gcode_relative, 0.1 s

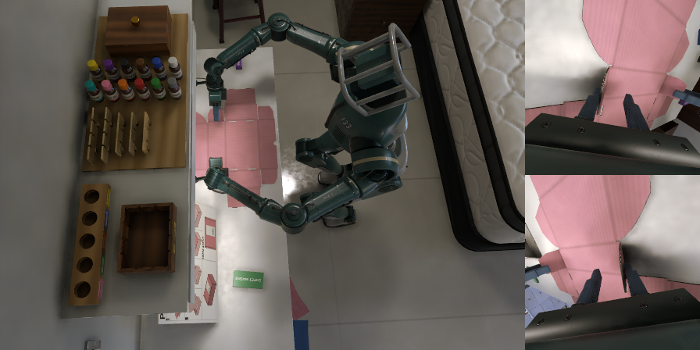R 580 -139 53, 5 50 -87, 2 -87 -50, 41. L 584 101 54, 3 -51 -86, -3 -86 50, 41. Base. Camera 459 689 1514, -3 -35 -93, -100 6 1

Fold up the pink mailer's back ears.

T1 G91 G1 X0.0 Y9.6 Z-0.3 A0.0 B0.0 C0.0 S38.6
T2 G91 G1 X0.0 Y-9.6 Z-0.4 A0.0 B0.0 C0.0 S38.7
